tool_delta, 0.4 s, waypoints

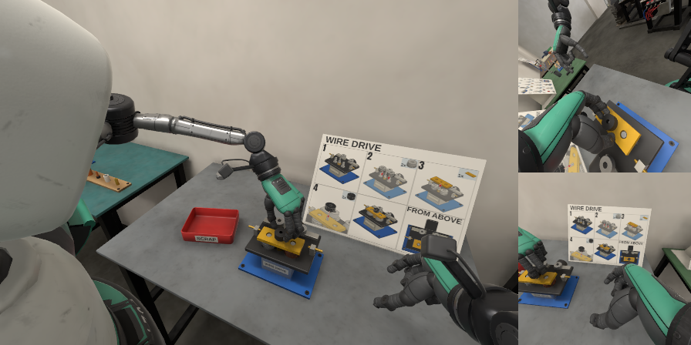R 219 389 256, -44 83 35, 62 0 78, 43, tips 15 7 125, 15 87 126, 6 44 75, -10 41 66, -21 39 60. L 47 432 432, 2 100 0, -66 1 75, 35, tips 14 -22 124, 24 -72 125, 6 -71 125, -10 -40 66, -21 -39 59. Base. Camera 569, -1 52 85, 100 2 0

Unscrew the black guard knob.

R500500500501500501501t500500500i500500500m500500500r500499500l500500500 L502498502502500606499t500500500i500501500m500500500r500500500l501500499 B500500500
